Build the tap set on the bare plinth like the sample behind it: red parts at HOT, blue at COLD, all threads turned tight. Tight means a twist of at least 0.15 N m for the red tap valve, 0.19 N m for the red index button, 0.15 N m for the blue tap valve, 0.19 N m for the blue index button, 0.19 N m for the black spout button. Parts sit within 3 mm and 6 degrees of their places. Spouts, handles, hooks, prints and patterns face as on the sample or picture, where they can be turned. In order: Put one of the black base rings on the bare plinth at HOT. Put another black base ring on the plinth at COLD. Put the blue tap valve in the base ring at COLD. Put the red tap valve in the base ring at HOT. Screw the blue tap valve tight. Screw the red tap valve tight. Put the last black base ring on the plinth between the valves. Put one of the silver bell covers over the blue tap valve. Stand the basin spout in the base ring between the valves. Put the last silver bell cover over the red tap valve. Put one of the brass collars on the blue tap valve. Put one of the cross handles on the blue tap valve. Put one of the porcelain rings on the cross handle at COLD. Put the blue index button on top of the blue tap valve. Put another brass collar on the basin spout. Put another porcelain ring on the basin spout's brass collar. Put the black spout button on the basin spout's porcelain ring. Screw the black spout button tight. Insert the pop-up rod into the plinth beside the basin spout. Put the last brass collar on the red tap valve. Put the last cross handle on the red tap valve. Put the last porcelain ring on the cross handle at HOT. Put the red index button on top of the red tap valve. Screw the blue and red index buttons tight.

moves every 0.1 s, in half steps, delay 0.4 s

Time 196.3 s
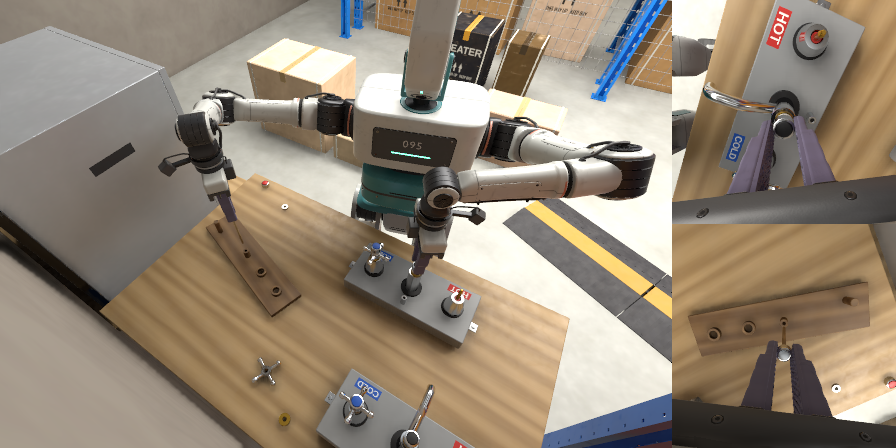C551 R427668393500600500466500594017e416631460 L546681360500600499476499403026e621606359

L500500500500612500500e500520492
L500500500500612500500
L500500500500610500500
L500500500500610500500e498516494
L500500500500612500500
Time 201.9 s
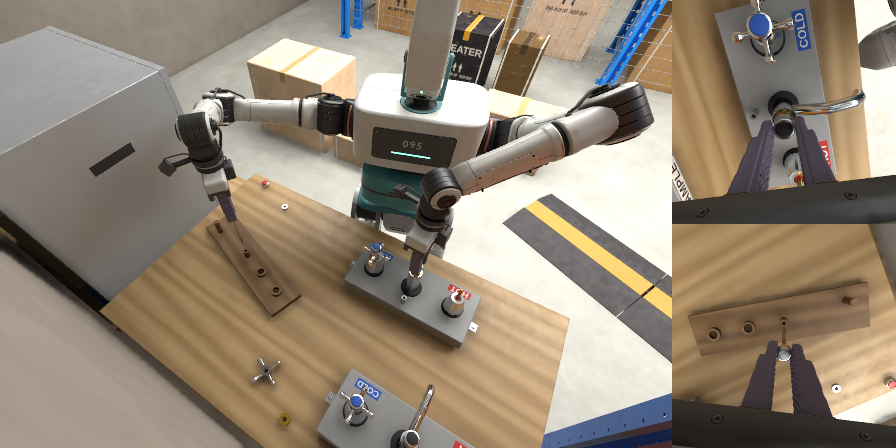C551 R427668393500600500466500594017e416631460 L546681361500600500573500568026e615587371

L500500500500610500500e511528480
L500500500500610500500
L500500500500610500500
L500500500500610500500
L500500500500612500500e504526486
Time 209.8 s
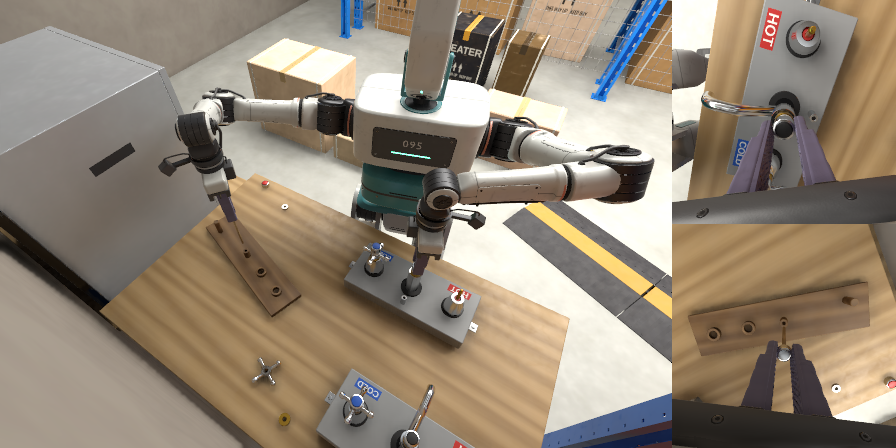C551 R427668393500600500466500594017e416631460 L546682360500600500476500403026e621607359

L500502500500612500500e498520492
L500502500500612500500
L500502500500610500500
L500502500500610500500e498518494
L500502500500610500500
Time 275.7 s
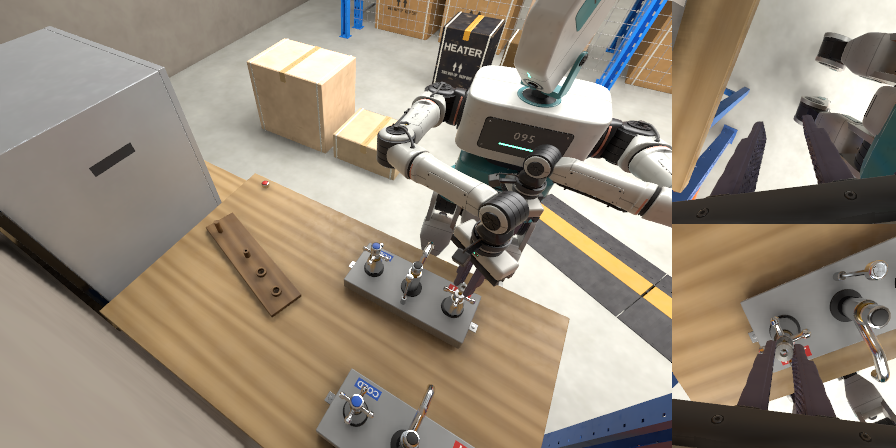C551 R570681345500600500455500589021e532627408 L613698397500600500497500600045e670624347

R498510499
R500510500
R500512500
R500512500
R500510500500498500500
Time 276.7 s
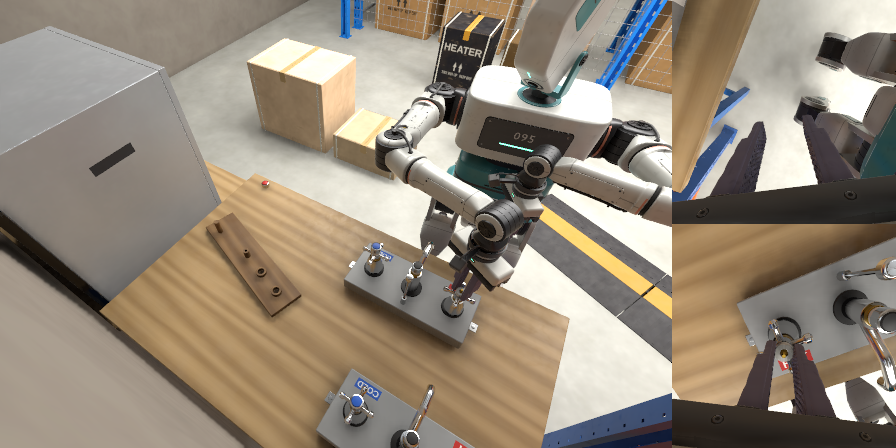C551 R570686345500600500454500589021e531630408 L613698397500600500497500600045e670624347

hold
hold
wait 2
R500486500
R500468500500500500504
R496452505
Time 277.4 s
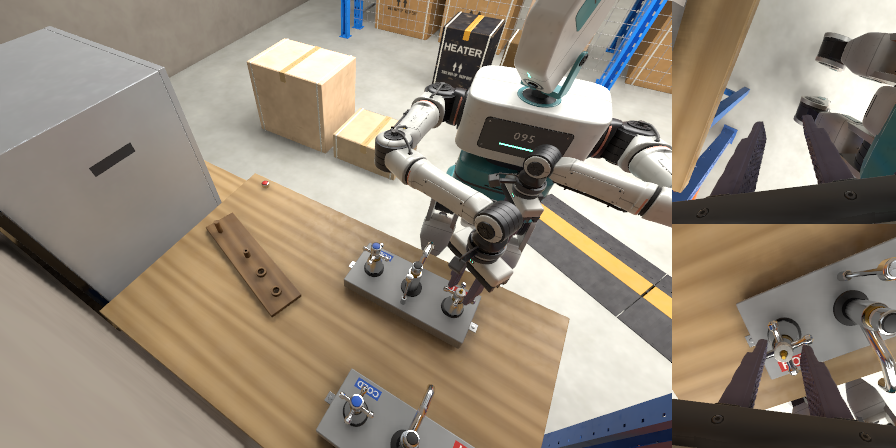C551 R569687345500600500454500589041e531630408 L613698397500600500497500600045e670624347

R484444513
R459450531
R438462550500502500500e442476548
R422474562e431470564
R416482566502504501500e433478571
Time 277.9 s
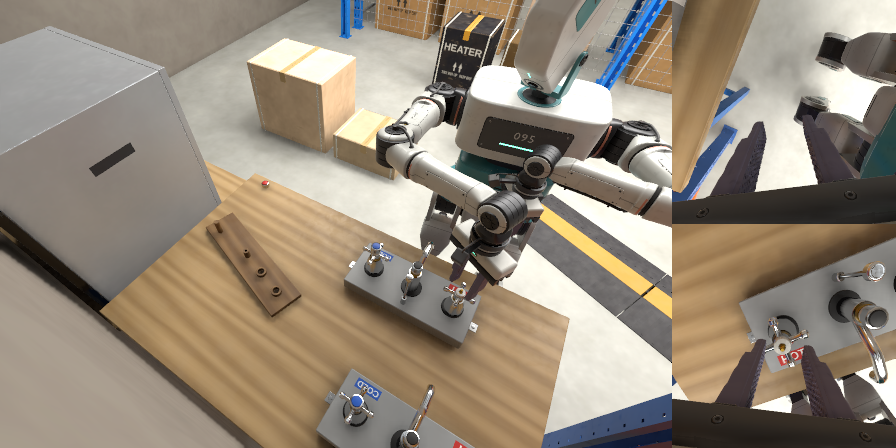C551 R569679345500600500454500589045e531627409 L613698396500600500497500600045e670624347

R421492564503506500500e438494571
R422502562501506498500
R419510563500506500500
R415514564502506501500
R416516566503508500500
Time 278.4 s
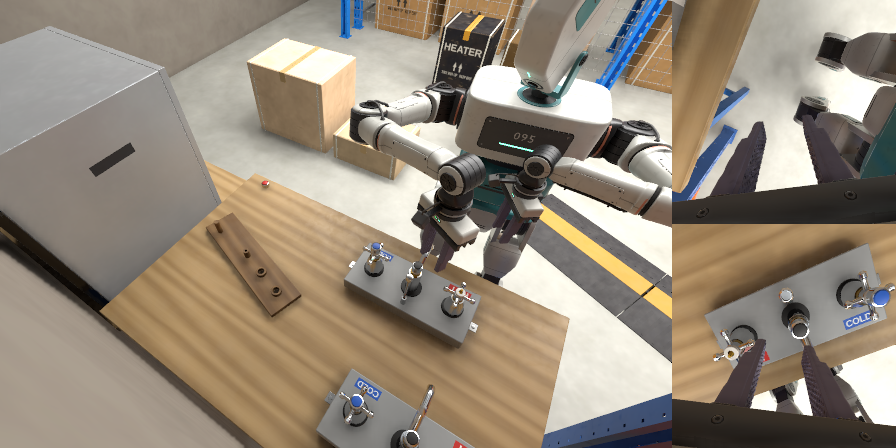C551 R548671362500600500457500590045e513620426 L613698397500600500497500600045e670624347

R416516566503508500500
R415518564502508501500
R415518564502508501500
R415520564502508501500
R415522564500508500500
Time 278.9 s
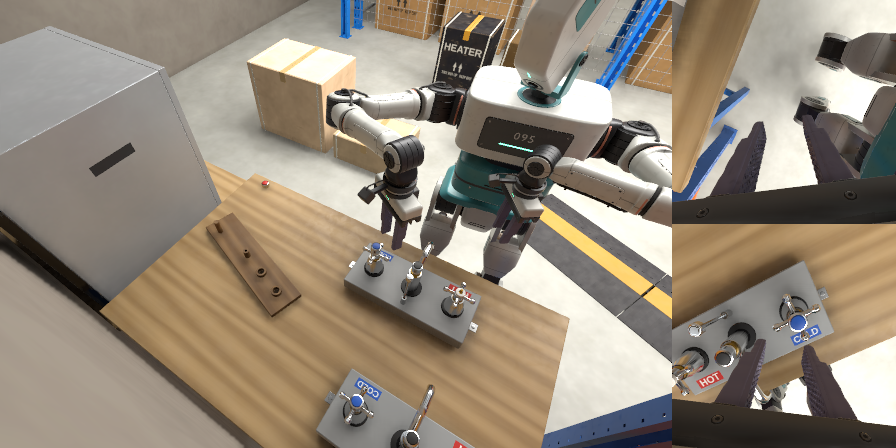C551 R528674378501600500463501593045e501624443 L613698396500600500497500600045e670624347

R415524564500508500500e490516578
R416524563502506501500e495512571
R416524563502506501500
R416526563502508501500
R415524562502508501500
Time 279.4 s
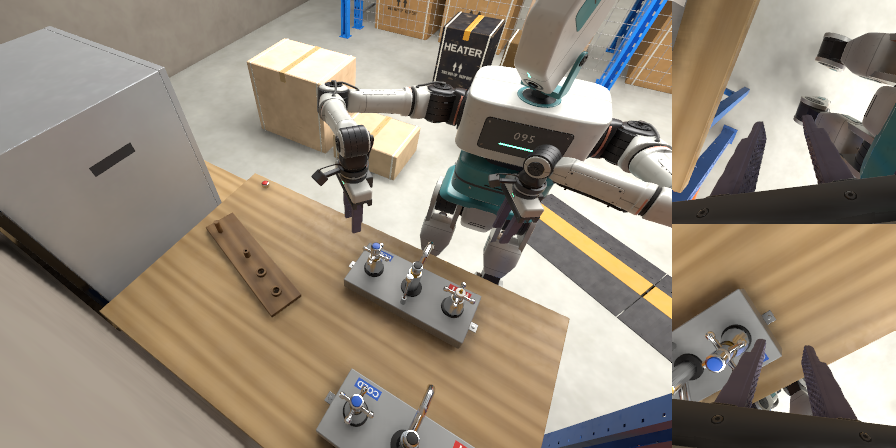C551 R502680397501600500470501595045e494631470 L613697397500600500497500600045e670624347

R415524562500508500500
R415524562499508502500
R416526563500508503500
R416526563502508501500
R415524562502508501500
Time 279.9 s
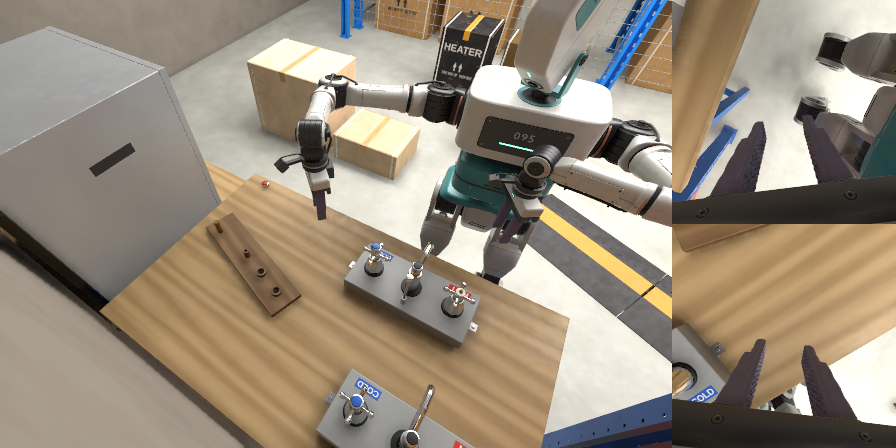C551 R479687414501600500477500597045e495635486 L613698397500600500497500600045e670624347

R413524563500508503500
R416526563499508502500
R418526567500508500500
R421524570502508501500
R429524576
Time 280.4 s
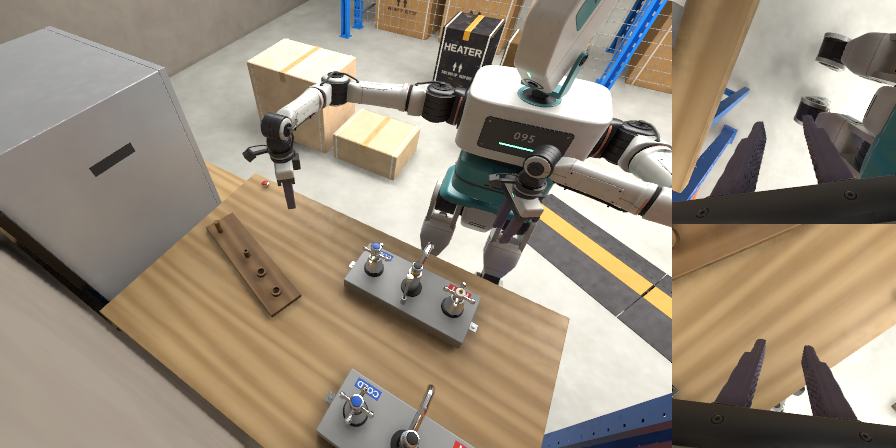C551 R458693430501600500483500599045e496637493 L613698397500600500497500600045e670624347

R436524580500504503500
R447524579500504503500
R461522572502504501500
R479526571
R494532570
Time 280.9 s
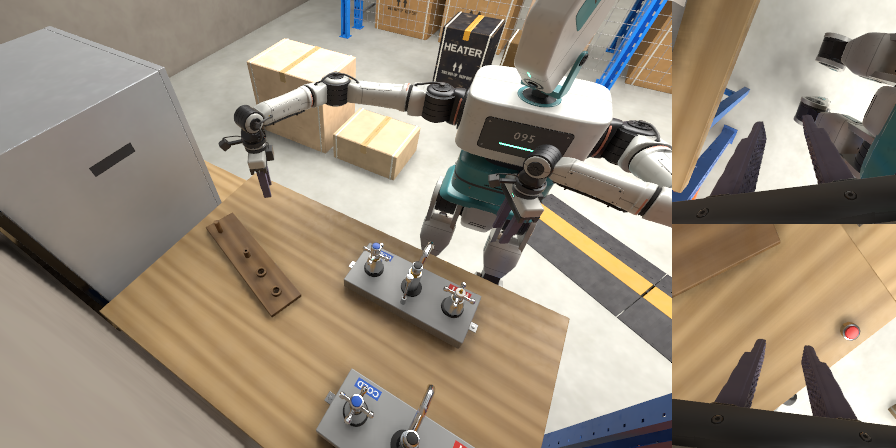C551 R437700449501600500489500599045e496639494 L613698396500600500497500600045e670624347

R500534552 L500500500
R502528525
R501516508
hold
hold
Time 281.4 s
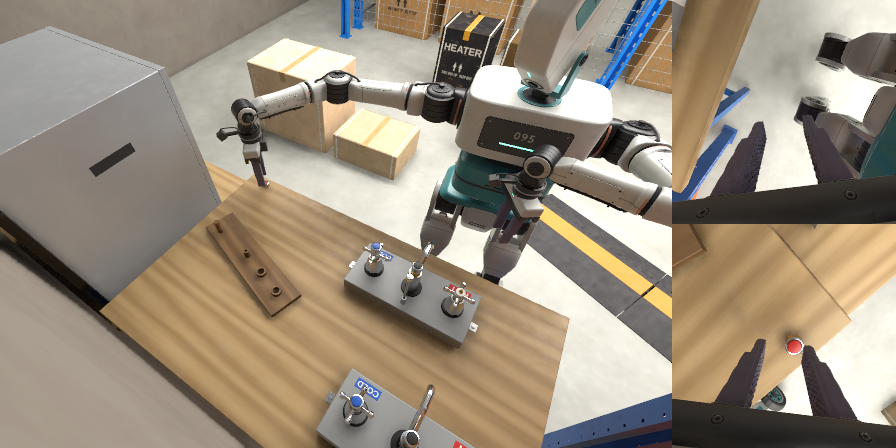C551 R430708469501600500492500600045e498640499 L613698397500600500497500600045e670624347

hold
R500514500
R502526501
R502530501
R502524501499500502474
R500514500
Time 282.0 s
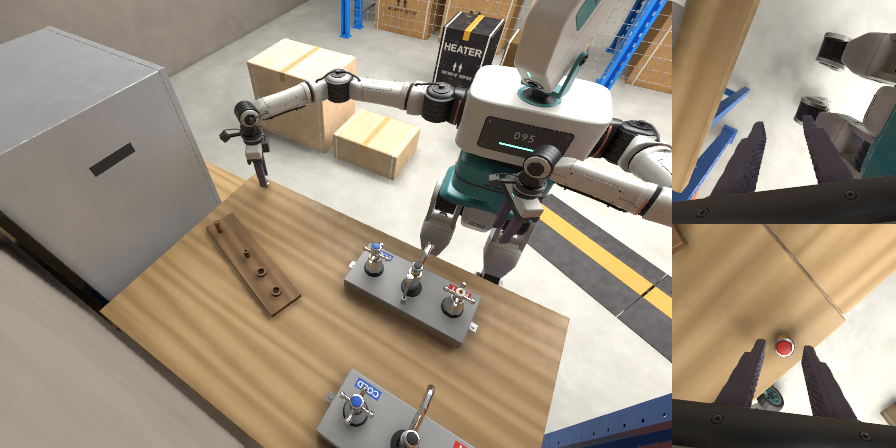C551 R430711471500600500491500600045e499640502 L613698396500600500497500600045e670624347

hold
hold
R500500500
hold
hold
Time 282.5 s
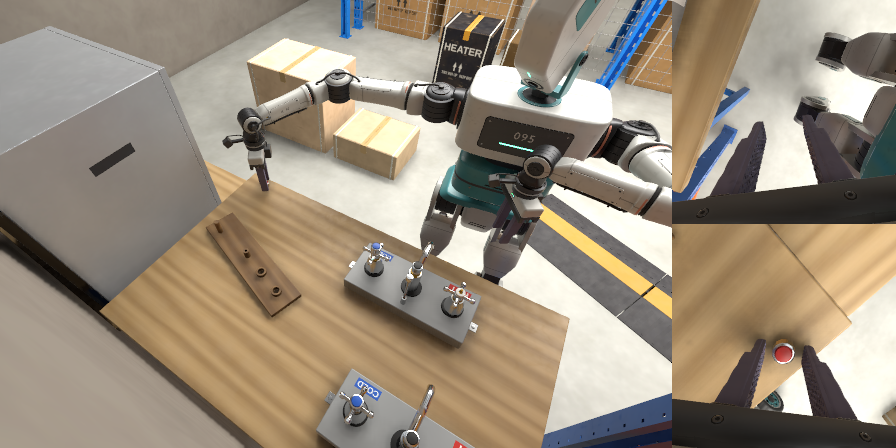C551 R431717472500600500491500600033e499640502 L613698396500600500497500600045e670624347

R500500500500500500490
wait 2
R500486500
R501470493
R500458466
R500454438501498498500
R508462425501496498500
R522472424500494500500
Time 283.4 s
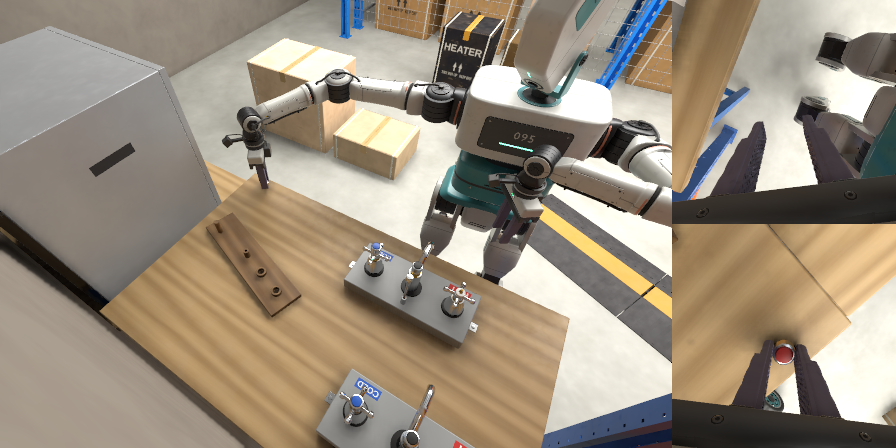C551 R431714471500600500491500600026e499640502 L613698396500600500497500600045e670624347

R541474420500492500500
R558472418500488500500
R571472418500484500500
R576472425498482499500
R580472429498482499500
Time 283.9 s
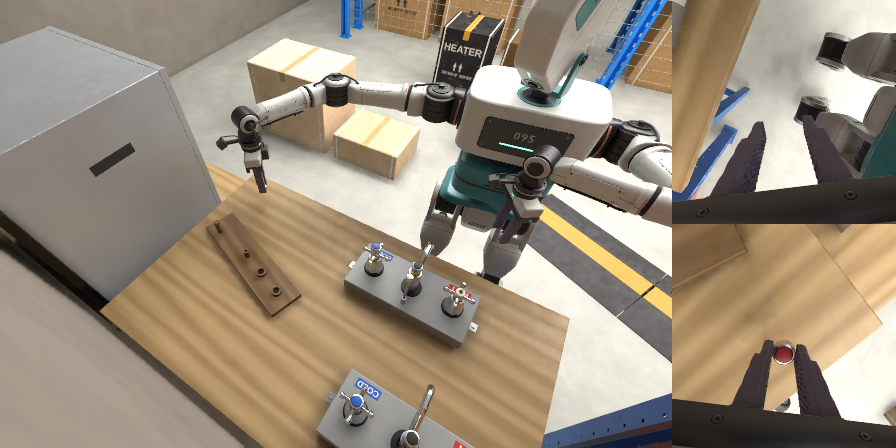C551 R434705454500600500488500599026e497640495 L613698396500600500497500600045e669624347

R585470433500480497500e498490493 Le499500502
R588470435500480497500
R587470437500480497500
R587474437500480497500
R587474437498480499500
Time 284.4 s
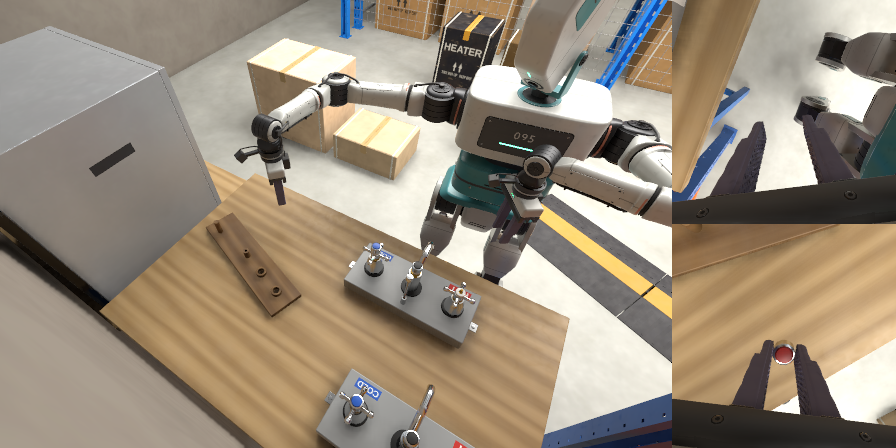C551 R456696431499600500471499596026e496638494 L613698396500600500497500600045e669624347

R587472437498480499500
R587470437501480498500e494484451
R585470436501480498500e495478444
R585472436498480499500
R587472437498480499500
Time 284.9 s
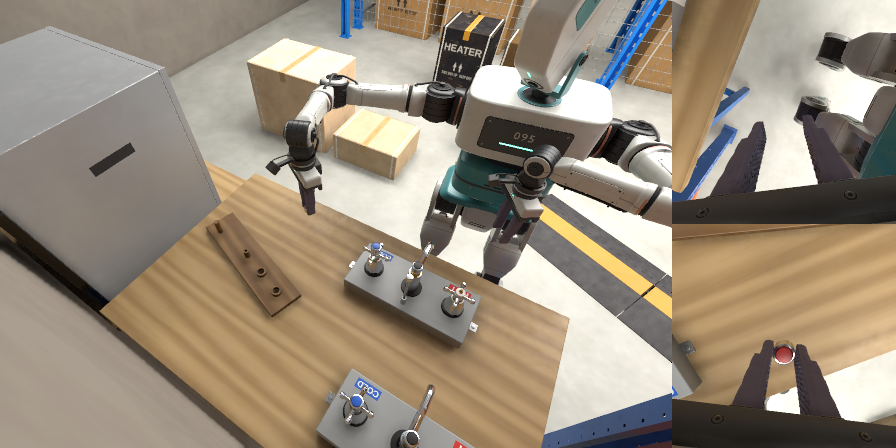C551 R480689414499600500453500588026e495637486 L613698396500600500497500600045e669624347

R587472437498480499500
R585472436500480500500
R586472434500480500500
R586476434500480497500
R586482434500480497500
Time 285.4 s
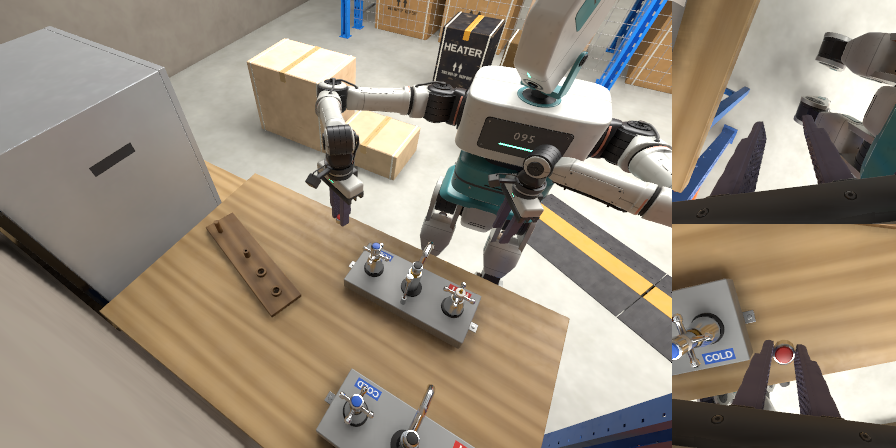C551 R503681397499600500437500578026e494632469 L613698396500600500497500600045e669624347

R585490433498480499500e531480416
R588494432497480500500e535480420
R588494432497480500500
R588496432500482500500
R586496431500484500500
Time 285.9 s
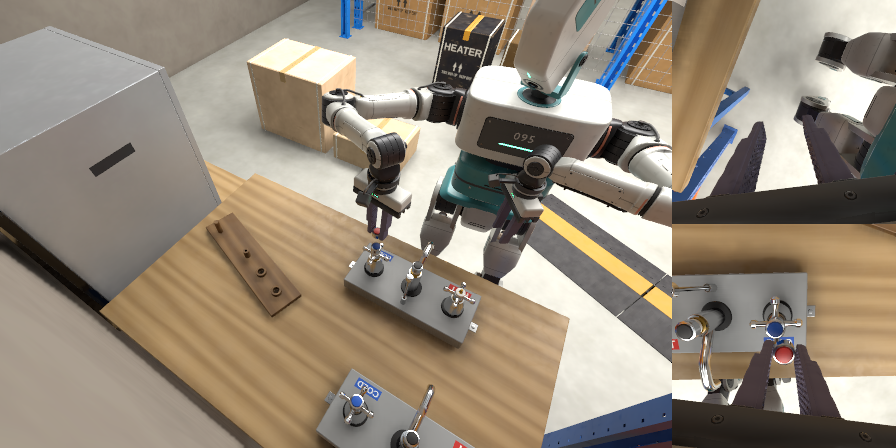C551 R524675380500600501425500566026e498628450 L613698396500600500497500600045e669624347

R586496431498484499500
R588498432498488499500
R585502433498492499500
R577510439497494500500
R564520449
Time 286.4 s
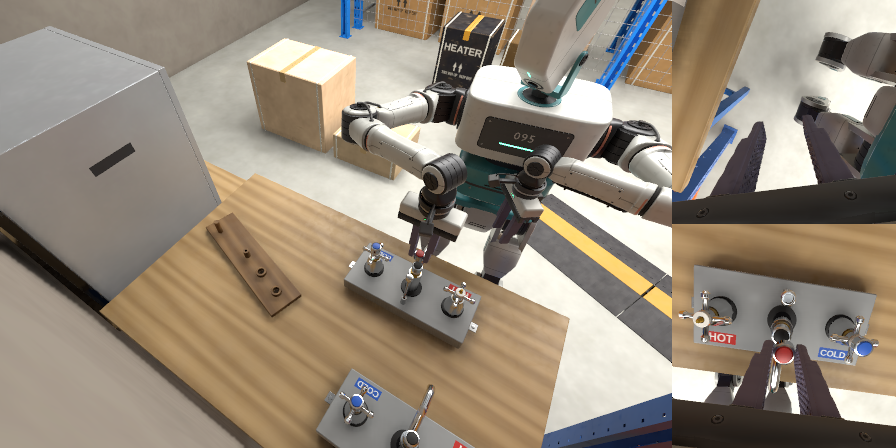C551 R551674360500600501414499551026e515624423 L613698396500600500497500600045e669624347

R540528468
R516528487
R501518498
hold
R500500500
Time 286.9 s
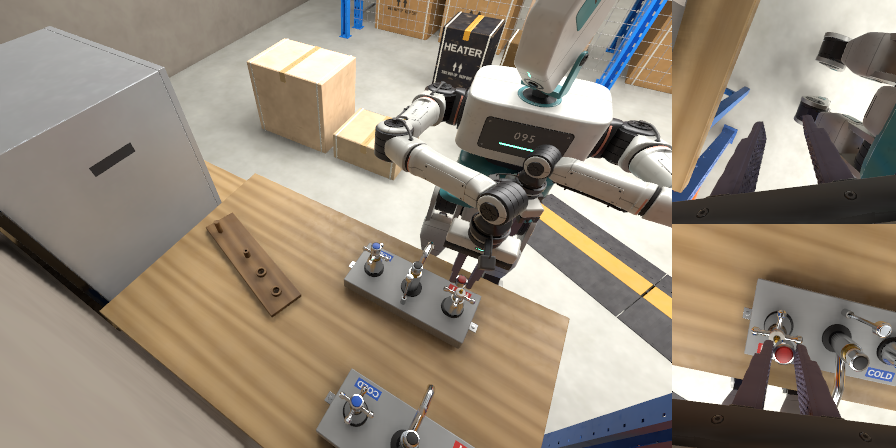C551 R569678345500600500412500547026e532624409 L613698396500600500497500600045e669624347

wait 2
R500502500
R500506500
R500508500
R500508500
R500508500
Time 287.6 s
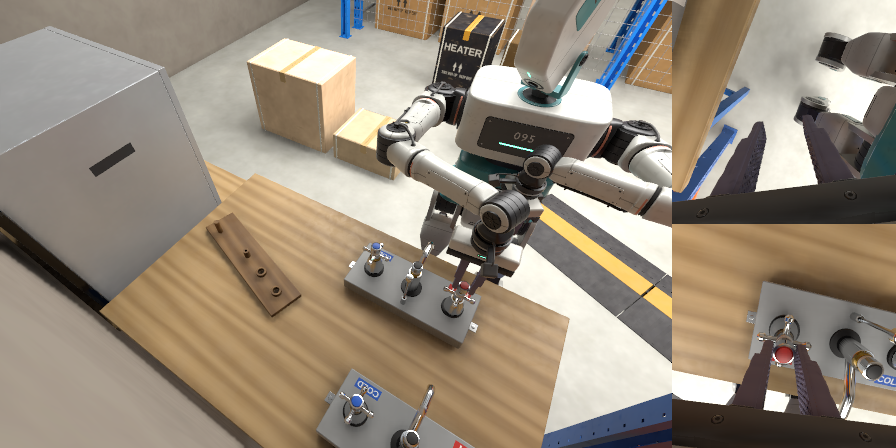C551 R570680345500600500412500547026e531626409 L613698396500600500497500600045e670624347

R500510500
R500510500
R500508500
R500504500
hold
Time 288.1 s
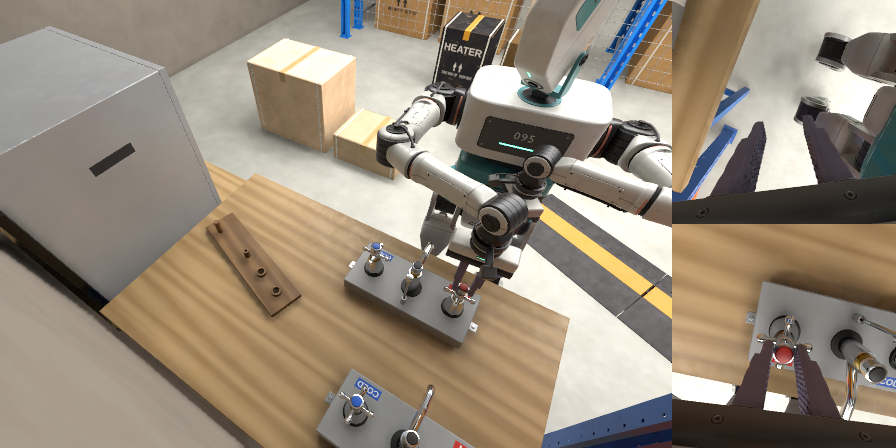C551 R570682345500600500412500547026e531627409 L613698396500600500497500600045e670624347

hold
R498504499500544500500
R498504499500588500500
R498504499500606500500e500488503
R498504499500610500500
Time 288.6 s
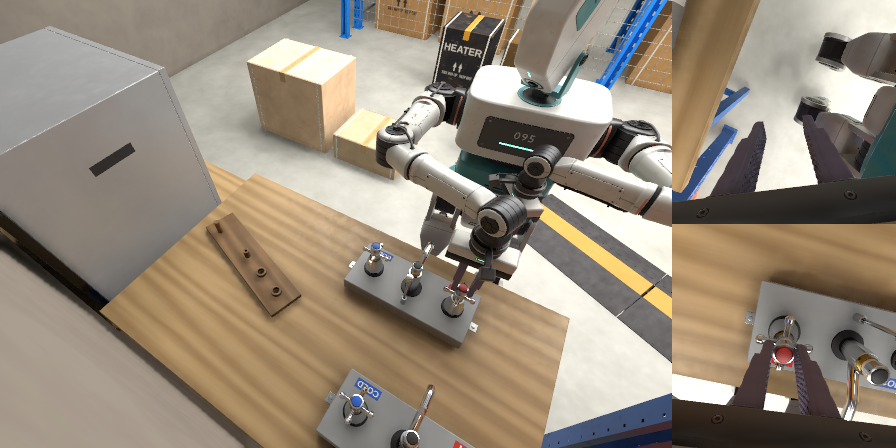C551 R570683345500600500412500547026e531627409 L613698396500600500497500600045e670624347

R498504499500612500500
R498504499500612500500
R498504499500612500500
R500504500500612500500
R500504500500614500500
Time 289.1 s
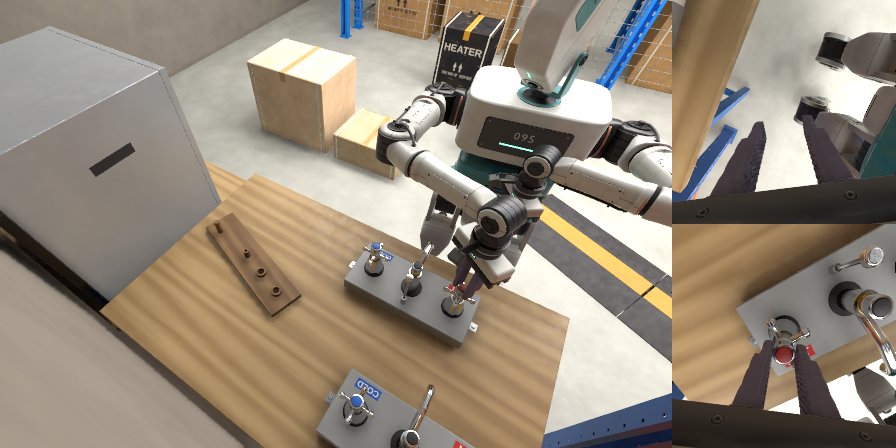C551 R570683345500600500485500599026e531625409 L613698397500600500497500600045e670624347

R500504500501614498500
R500504500501612498500
R500504500500612500500
R500504500500612500500
R500504500500612500500
